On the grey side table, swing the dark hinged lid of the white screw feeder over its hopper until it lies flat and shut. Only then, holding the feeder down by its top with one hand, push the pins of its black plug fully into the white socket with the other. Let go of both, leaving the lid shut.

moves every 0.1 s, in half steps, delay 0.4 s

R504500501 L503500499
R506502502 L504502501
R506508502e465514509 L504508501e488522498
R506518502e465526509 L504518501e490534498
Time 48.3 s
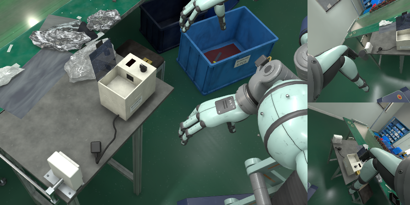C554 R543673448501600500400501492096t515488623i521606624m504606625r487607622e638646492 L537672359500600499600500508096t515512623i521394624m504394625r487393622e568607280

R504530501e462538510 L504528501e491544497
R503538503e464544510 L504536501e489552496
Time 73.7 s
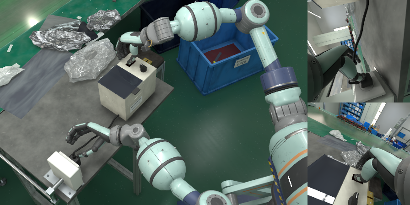C554 R481731469480598491421490561021t512528624i521564625m504565626r488565622e591691485 L445752390421540453553503415041t517480624i521424625m504423625r487423622e546721327

R500520500t503496501 L505498491t483521497i500496500m500496500r500496500
R502516501t504497501 L517490494t485525496i500493500m500493500r500493500
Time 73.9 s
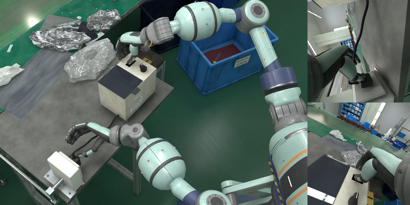C554 R481731469480598491421490561021t512528624i521564625m504565626r488565622e591691485 L445752390421540452553503415042t516480624i521424625m504423625r487423622e546722328

R504508501t505494501i500503500m500503500r500503500 L522478491500502500500t489524496
R506494502t506490501i500507501m500506500r500507500 L521466489500504500500t496518497m500497500
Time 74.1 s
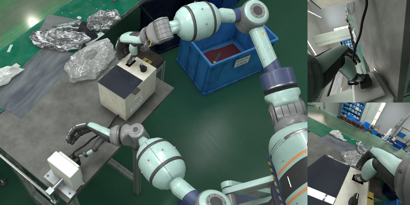C554 R481731469481598492421490561022t511528625i521564625m504565626r488565622e591691485 L446753391422539452553503415044t511482624i521424625m504423625r487423622e547722328

R509474499t506485500i500510500m500509499r500509500 L522454491503506499500t507499501
R517450495t503485499i500511500m500510500r500510500 L524438494503506499500t514487503
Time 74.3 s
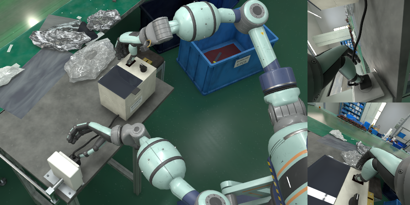C554 R481731469481598492421490561022t511528625i521564625m504565626r488565622e591691485 L448752391421539452553503415061t503494623i521419625m504418625r487418622e546720327

R525432490t499492499i500511500m500511500r500511500 L524424492503506497500t512485503
R529424485t498495499i500510500m500510500r500510500 L524416492503506497500t507490501
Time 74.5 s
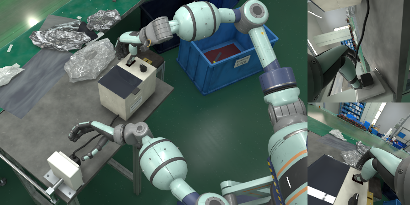C554 R481731469482598492421490561033t516521625i521569626m504569626r488570622e591691485 L449748390421539454552504414074t500506621i521417625m504417625r487417622e545717323

R528430482t498498500 L522422491503506497500
R525442484 L521436490503504497500e507464488
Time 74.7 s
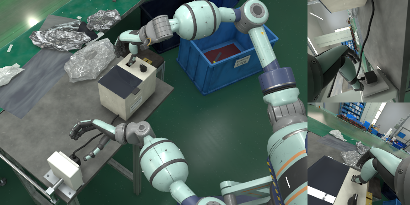C554 R482727469482598492421490561045t517514625i521574625m504574625r488575622e593689485 L451743389420540455550504414068t508500623i521417625m504417625r487417622e545713319

R519460488 L515458493e508474496
R513480494 L510480497t501500500
